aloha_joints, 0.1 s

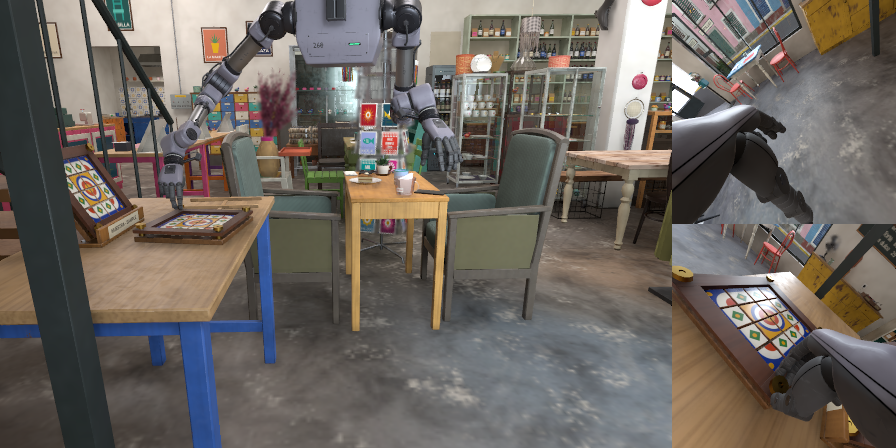R joints -33 51 89 78 -24 -40, 269 -525 835, -2 0 -100, 95 31 -2, 19, tips 14 28 124, 22 64 126, 5 60 125, -12 41 57, -28 39 52. L joints -33 0 133 -19 -67 32, 280 320 983, 0 0 -100, -86 -50 0, 96, tips 15 12 123, 26 -105 124, 5 -106 125, -16 -106 122, -40 -102 103. Torso joints 619. Base. Camera 1601 232 1162, -95 -15 -27, -16 99 -1
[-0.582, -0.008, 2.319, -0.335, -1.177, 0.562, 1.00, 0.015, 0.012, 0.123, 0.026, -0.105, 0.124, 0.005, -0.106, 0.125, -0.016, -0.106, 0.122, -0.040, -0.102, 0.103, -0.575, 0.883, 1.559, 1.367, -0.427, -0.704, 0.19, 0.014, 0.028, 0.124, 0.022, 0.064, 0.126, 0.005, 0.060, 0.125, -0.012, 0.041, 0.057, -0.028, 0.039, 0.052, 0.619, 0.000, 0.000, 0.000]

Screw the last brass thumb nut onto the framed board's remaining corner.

[-0.583, -0.008, 2.319, -0.336, -1.177, 0.562, 1.00, 0.015, 0.012, 0.123, 0.026, -0.105, 0.124, 0.005, -0.106, 0.125, -0.016, -0.106, 0.122, -0.040, -0.102, 0.103, -0.619, 0.782, 1.601, 0.811, -0.336, -0.063, 0.04, 0.017, 0.042, 0.120, 0.021, 0.055, 0.123, 0.005, 0.055, 0.122, -0.011, 0.041, 0.056, -0.027, 0.040, 0.051, 0.619, 0.000, 0.000, 0.000]
